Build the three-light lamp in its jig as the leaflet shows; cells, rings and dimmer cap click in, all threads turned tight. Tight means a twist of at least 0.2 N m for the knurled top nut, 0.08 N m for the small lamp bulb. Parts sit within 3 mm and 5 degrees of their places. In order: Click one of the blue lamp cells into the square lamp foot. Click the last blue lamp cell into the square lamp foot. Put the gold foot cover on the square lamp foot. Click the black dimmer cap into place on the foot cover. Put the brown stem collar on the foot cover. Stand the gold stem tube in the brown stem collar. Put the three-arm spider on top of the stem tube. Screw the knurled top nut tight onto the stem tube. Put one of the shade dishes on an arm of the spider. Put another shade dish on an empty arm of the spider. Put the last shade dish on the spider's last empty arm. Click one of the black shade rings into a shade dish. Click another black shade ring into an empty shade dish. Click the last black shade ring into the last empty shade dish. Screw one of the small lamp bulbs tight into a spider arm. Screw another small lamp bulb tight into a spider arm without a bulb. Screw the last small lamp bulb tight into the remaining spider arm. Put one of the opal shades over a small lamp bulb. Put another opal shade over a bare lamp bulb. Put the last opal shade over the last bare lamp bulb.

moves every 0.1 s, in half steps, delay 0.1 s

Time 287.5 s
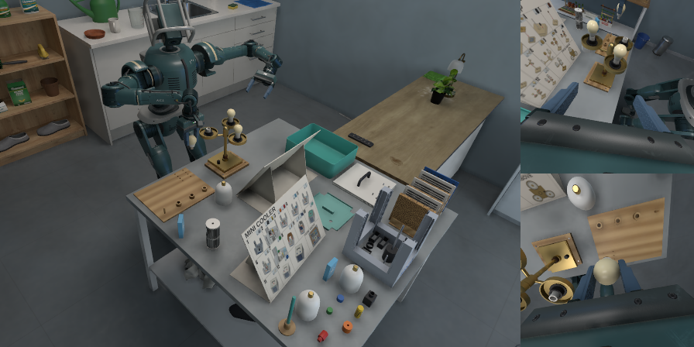C539 R445731579500600500438500421039e370680573 L512723684459558429414500550099e498702787

R528474584502432498500
R528488590502436498500
R527498592500438500500
R529500592500440500500e557492515
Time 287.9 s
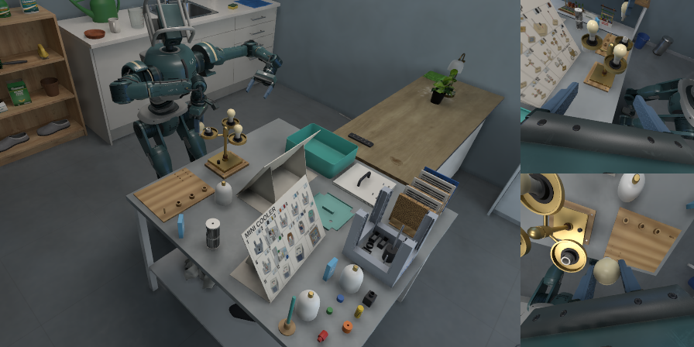C539 R451726596500600500479500402039e379676575 L512723684459558429414500550099e498702787

R528500588502448500500e556488519
R522500573502462500500e546490518
R516500552502474498500e535496514
R510500531502486498500
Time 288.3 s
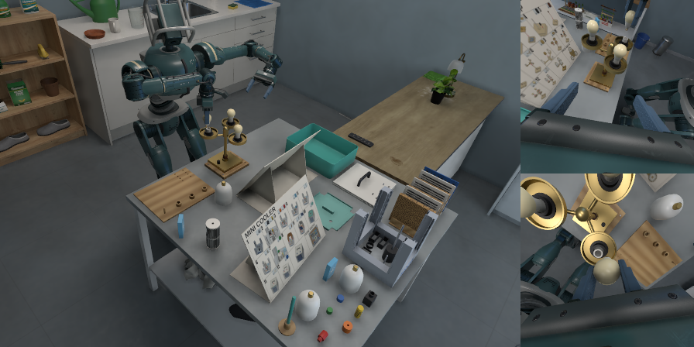C539 R457726615500600500519500402039e391674579 L512723684459558429414500550099e498702787

R506500517502494500500
R503500506500498500500
hold
hold
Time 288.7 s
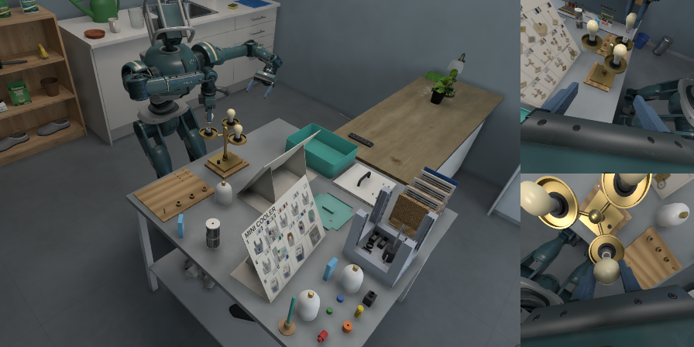C539 R458726620500600500526500403039e394674581 L512723684459558429414500550099e498702787

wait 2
R498510502
R498520502
R500520502
R500516500
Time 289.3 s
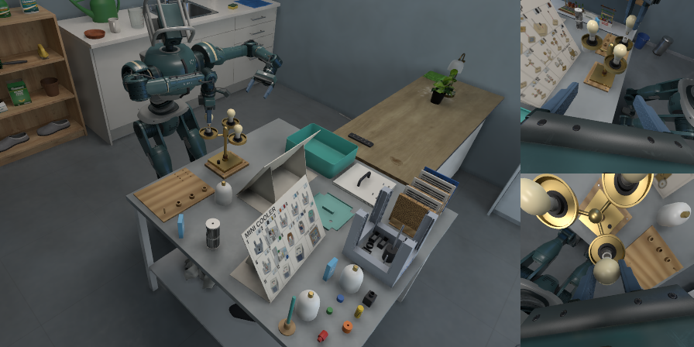C539 R458728620500600500526500403039e395675580 L512723684459558429414500550099e498702787

R498514500
R498514500
R500514500
R502514500
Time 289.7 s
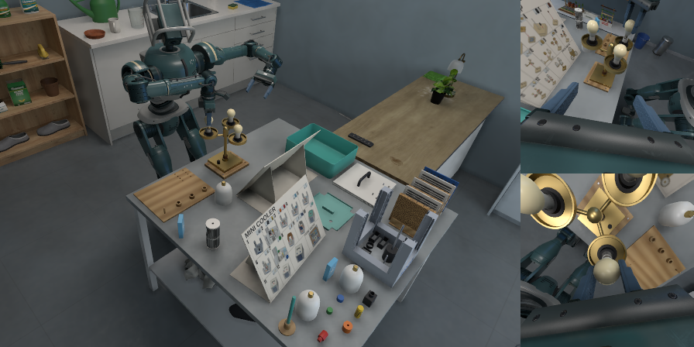C539 R458731620500600500526500403039e395677580 L512723684459558429414500550099e498702787

hold
hold
hold
R504500500
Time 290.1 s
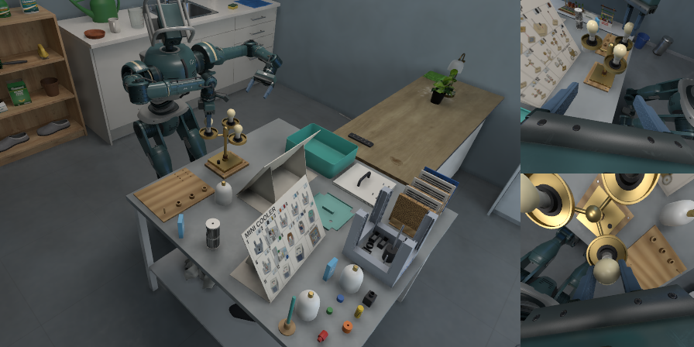C539 R457734620500600500526500403039e395678580 L511723684459558429414500550099e498702787

hold
R504502500
hold
R504504500
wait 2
R504502500500548500500e500488504
R504502498498596500500
R504502498498612500500e499478508
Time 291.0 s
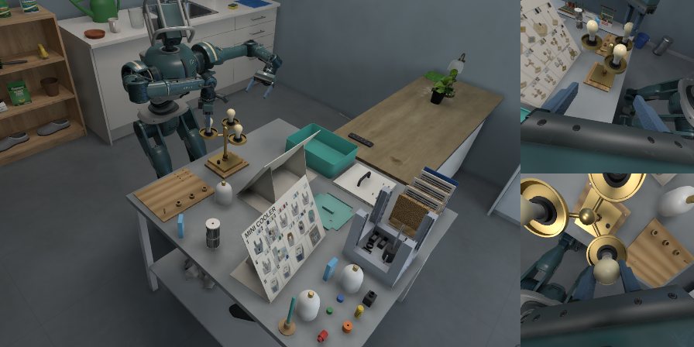C539 R457734620500600500501500400039e395677580 L511723684459558429414500550099e498702787

R504502498498612500500
R504502498496616502500e501476510
R502502496496616502500
R502502496496616503500e503474512
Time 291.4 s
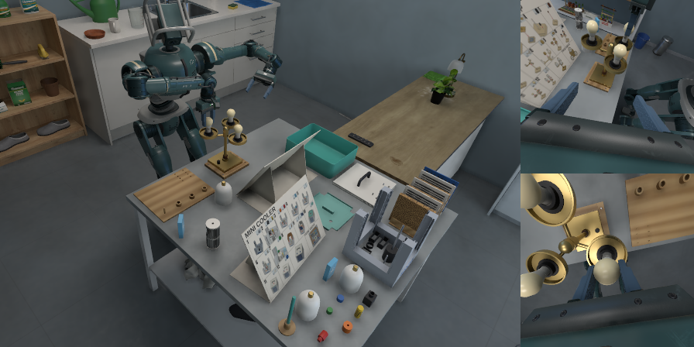C539 R458734620501600501425501434039e394672581 L511723684459558429414500550099e498702787

R502502496496614503500
R500502496496614503500e504472517
R500502498496616503500
R500502498498616504500e504472519
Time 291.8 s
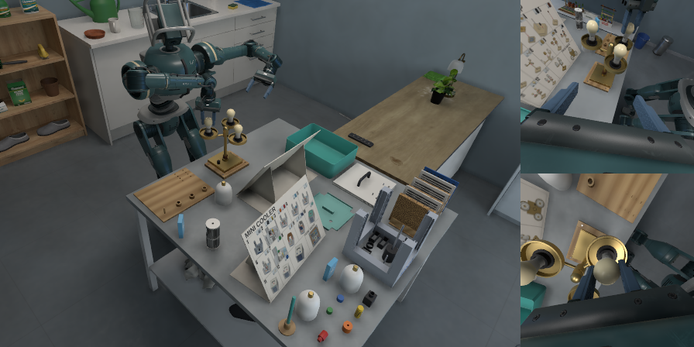C539 R458734620501600501401501515039e393667583 L511723684459558429414500550099e498702787

R498502498498612504500
R498502498498614504500e502472518
R498502498498614502500
R498502500498612502500e502470520
